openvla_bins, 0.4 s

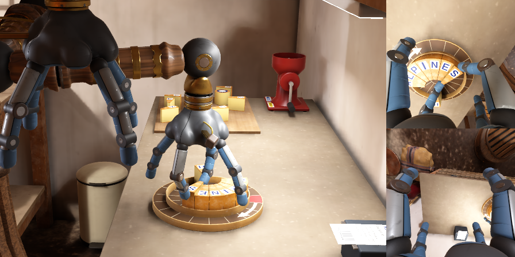R -169 10 804, -1 95 32, 64 -23 73, 195, tips 0 -110 179, 109 0 179, 0 109 179, -109 0 179. L 3 124 1220, -4 94 33, -51 26 -82, 55, tips 0 38 178, 115 0 177, 0 -37 179, -115 0 177. Base. Camera 573, 1 -95 -31

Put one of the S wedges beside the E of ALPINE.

128 128 128 128 128 128 255 128 128 128 128 128 128 128 128 128 128 128 128 128 132 130 128 128 128 53 128 128 128 128 128 128 128 128 128 128 128 128 128 128 128
